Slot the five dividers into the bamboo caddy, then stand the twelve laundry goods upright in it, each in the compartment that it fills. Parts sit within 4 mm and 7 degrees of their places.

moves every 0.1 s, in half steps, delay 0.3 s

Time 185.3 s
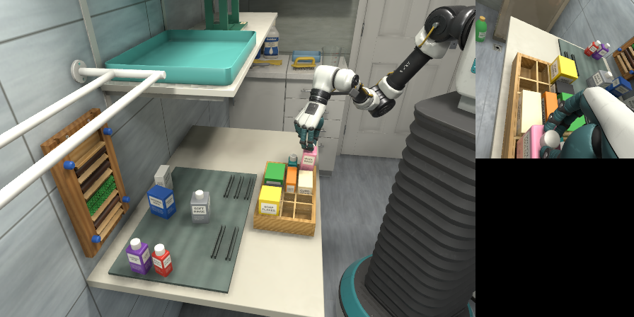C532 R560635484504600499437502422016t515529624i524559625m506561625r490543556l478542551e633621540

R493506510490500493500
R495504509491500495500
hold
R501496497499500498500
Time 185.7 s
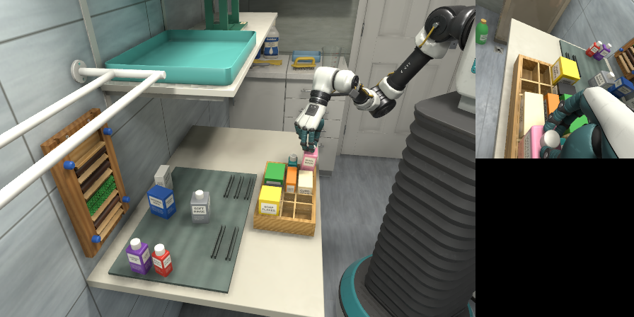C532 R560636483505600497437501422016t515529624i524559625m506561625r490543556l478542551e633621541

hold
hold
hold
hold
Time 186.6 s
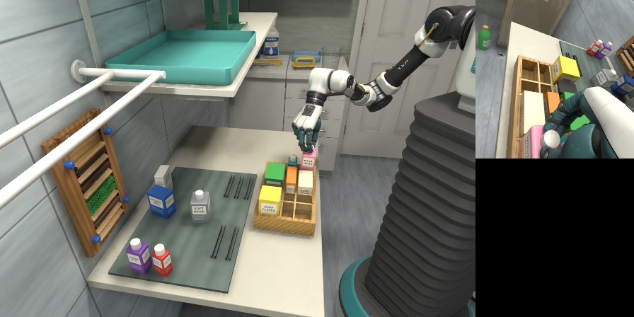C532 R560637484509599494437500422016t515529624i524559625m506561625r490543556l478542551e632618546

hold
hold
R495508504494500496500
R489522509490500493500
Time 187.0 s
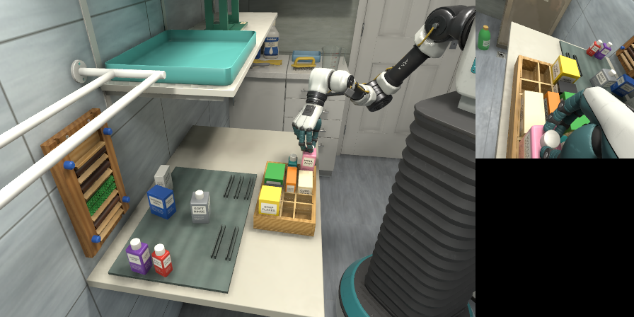C532 R560637484508599494437500422016t515529624i524559625m506561625r490543556l478542551e632618547

R488534512490500493500
R494536507
R500530500
R503522497t501513497i498493498m500494497
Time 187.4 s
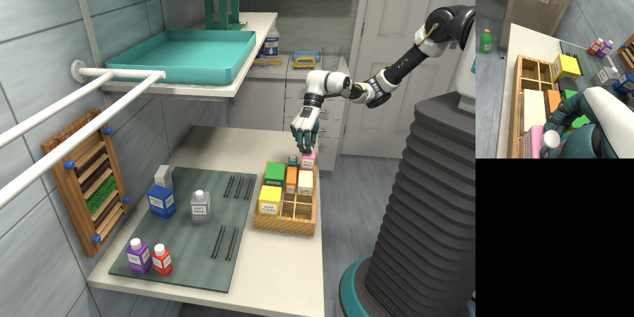C532 R559640485511599490437499422016t515529624i524559625m506561625r490543556l478542551e632616550

R501512497t500504499i499498499m500498499
R502506499t500499500i500501500m500501500
Rt500497500i500503500m500503500
R502500499t500495500i500505500m500505500
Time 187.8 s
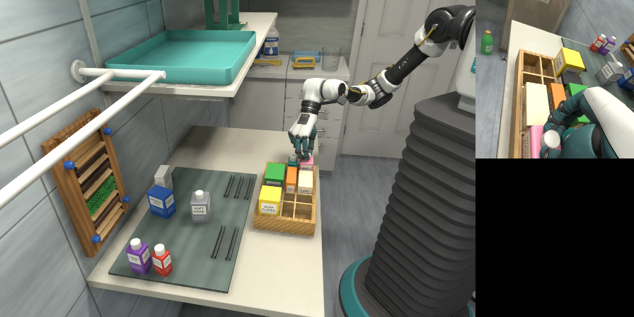C532 R558646486512599488437498422016t515529624i524560625m506561625r490543556l478542551e634617550

Rt500494500i500508500m500507500r500500503l500498504
Rt500498500i500507500r500499504l500499503
Ri500504500r500498507l501498506
R501486497t500502500m500502500r500499504l501499503
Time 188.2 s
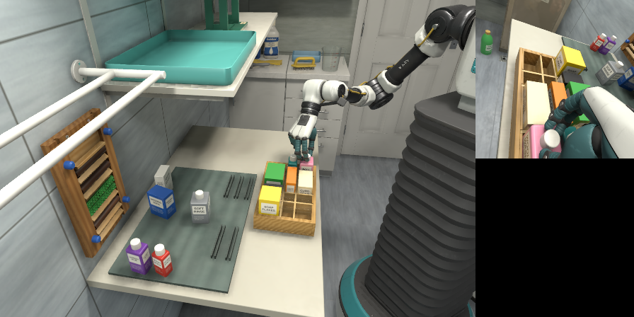C532 R558646486512599488437498422024t515525624i524564625m506565625r490543556l478542551e634617549

R501466497r500501504l500500502
R496446500501500502500t500489500i500511500m500512500r500500502l500500502
R488440508t500487500i500513500m500513500r500500502
R468450521504502505500
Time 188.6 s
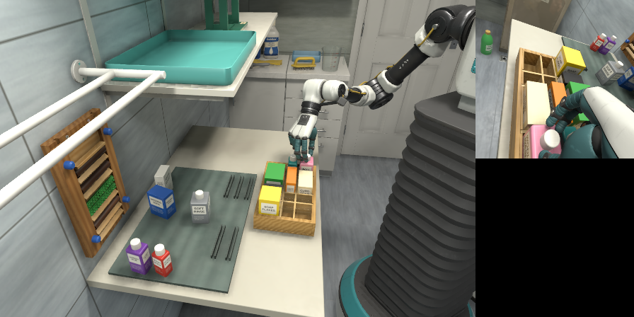C532 R558645486512599488437498422030t515524624i524569625m506569625r490541562l479539556e634617550

R444466541506504508500r500499501l501500502
R418486557507506510500r500499501
R405500570508508512500
R396510576511510515500r500500501
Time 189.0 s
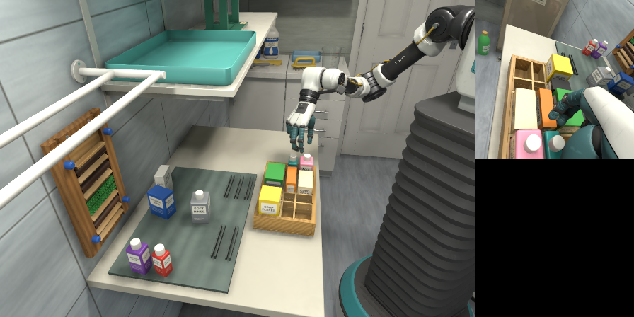C532 R554636489510599490437498423054t515513625i524582625m506582625r490541565l478539558e629611555

R394514577515510517500
R395516574518508520500
R397516574522508523500
R403516571524510524500
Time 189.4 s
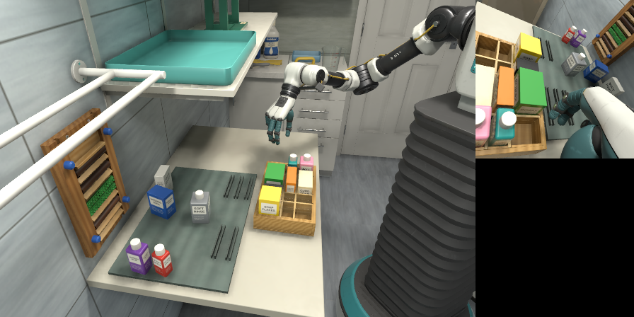C532 R535636503501600495433497426056t515511624i524582625m506582625r490540566l479539560e622605557

R407514567527510525500
R424512555525508521500
R444506541521506517500
R467502524514504511500
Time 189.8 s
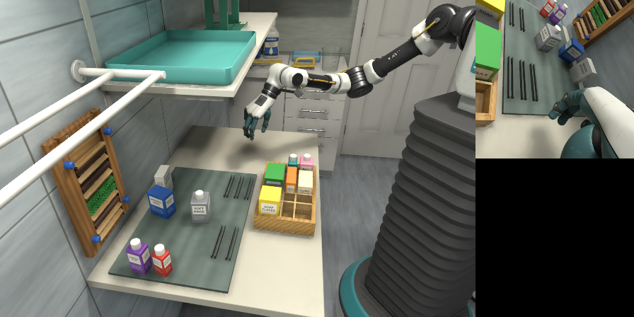C532 R515640518488599509429497430056t515511624i524582625m506582625r490540566l479539560e614605550

hold
R500498500503500503500
hold
hold
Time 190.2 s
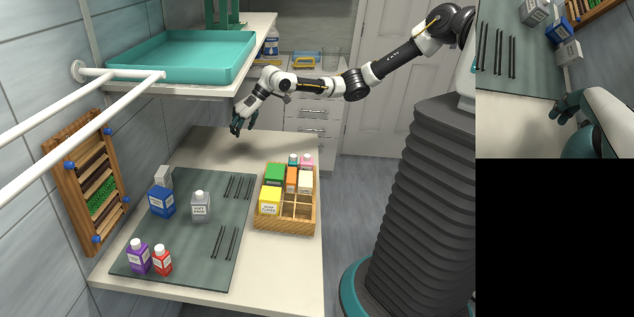C532 R504641526479595521426499432056t515511624i524582625m506582625r490540566l479539560e609605543

hold
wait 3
R504494498
hold
hold
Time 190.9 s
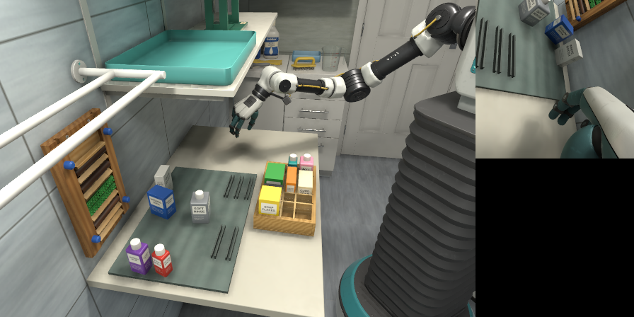C532 R504642526478595522426499432056t515511624i524582625m506582625r490540566l479539560e609606542

hold
B500500501
B505498508
B514494520
B525490536
R490506498500500500500 B533487549
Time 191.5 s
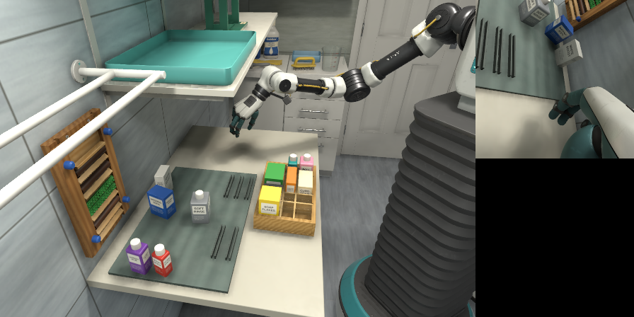C532 R504641526478595522427499432056t515511624i524582625m506582625r490540566l479539560e609606543

B541485560
B544484565
B547484569
R505494497 B545485566
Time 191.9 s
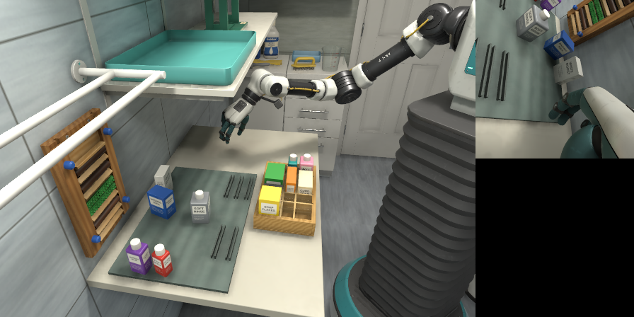C532 R492641509476595519433498426056t515511624i524582625m506582625r490540566l479539560e594606534

B542485561
B534487551
B526490539
R508492505 B517494525
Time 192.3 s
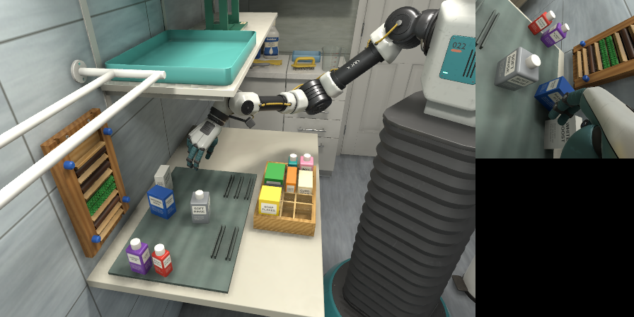C532 R467642469473595515448498414056t515511624i524582625m506582625r490540566l479539560e564606514

B507498511
hold
hold
hold
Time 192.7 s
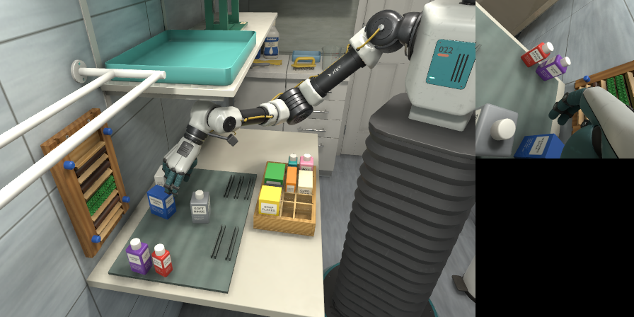C532 R457642441471595512459499409056t515511624i524582625m506582625r490540566l479539560e548606499

hold
hold
hold
hold
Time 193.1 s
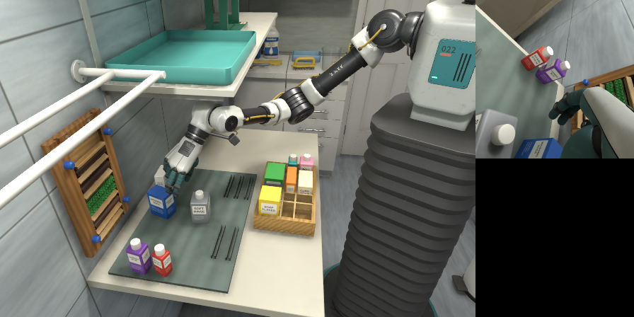C532 R458641441471595511459498409056t515511624i524582625m506582625r490540566l479539560e548606498

hold
R502494502
R488496506502504504500
R470498513506506506500
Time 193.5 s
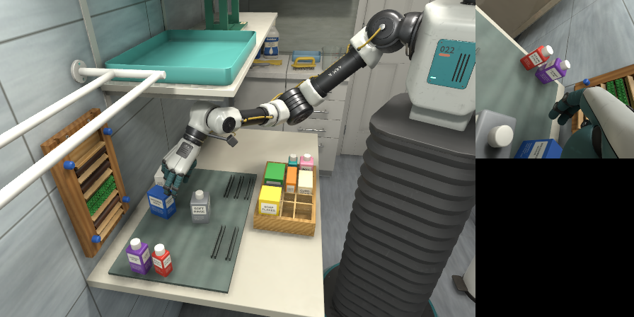C532 R457642440471595511459498409056t515511624i524582625m506582625r490540566l479539560e547606497

R450498519508508510500
R437492524508510510500
R441498524506508510500
R450506519504506508500
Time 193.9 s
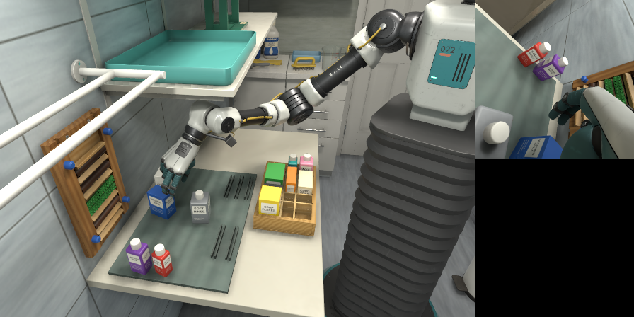C532 R454642442470594513457499410056t515511624i524582625m506582625r490540566l479539560e547605496

R472520515502504506500
R486522508
R498516504
hold
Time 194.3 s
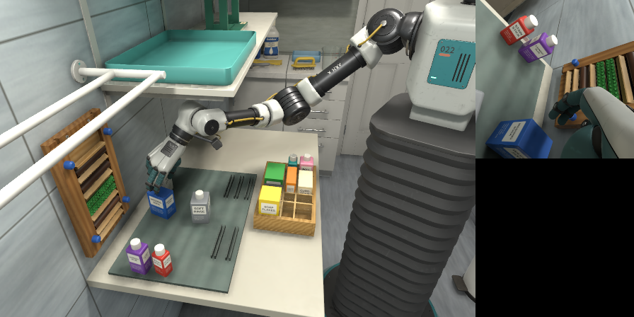C532 R443642446465592519453500412056t515511624i524582625m506582625r490540566l479539560e543602489

hold
R504496500
hold
R504504500
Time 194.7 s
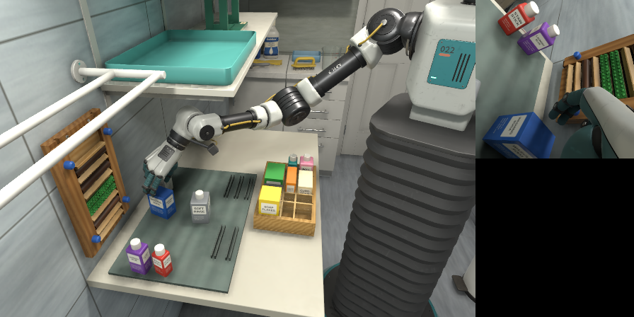C532 R440646447464591520452500412056t515511624i524582625m506582625r490540566l479539560e542601487

R504514498
R504526498500502502500
R502528498
R504526502t500505500i500495500m500495500
R502516500500500500500
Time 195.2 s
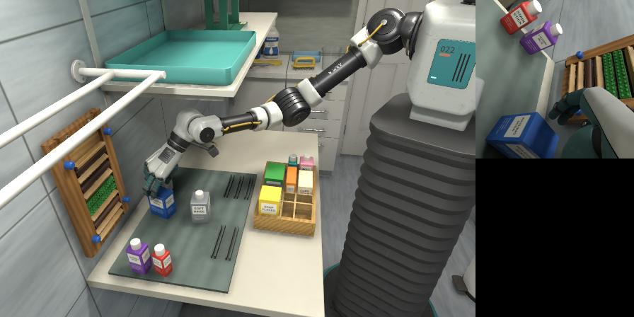C532 R440648447464591520452500412056t515511624i524582625m506582625r490540566l479539560e543601486

R504508500t500505500i500495500m500495500
Rt500504500i500495500m500495500
Rt500504500i500495500m500495500
Rt500504500i500495500m500495500
